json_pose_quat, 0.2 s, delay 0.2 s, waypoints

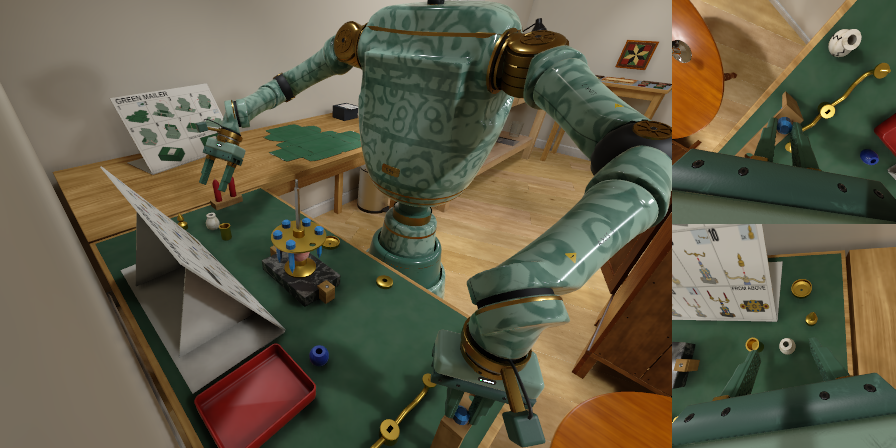R 503 -349 134, 57 15 -81, 25 -97 0, 68. L 540 446 103, 0 -1 -100, 50 -86 1, 20. Base. Camera 830 487 546, -59 -60 -54, -73 69 3
{"right": {"position": [0.503, -0.349, 0.134], "rotation": [0.037, -0.943, -0.122, -0.308], "gripper": 0.068}, "left": {"position": [0.540, 0.446, 0.103], "rotation": [0.003, 0.966, 0.260, 0.000], "gripper": 0.020}, "base": [0.000, 0.000, 0.000]}

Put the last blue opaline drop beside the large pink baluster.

{"right": {"position": [0.504, -0.350, 0.134]}, "left": {"position": [0.540, 0.446, 0.123], "rotation": [0.005, 0.966, 0.260, -0.001], "gripper": 0.000}, "base": [0.000, 0.000, -0.001]}
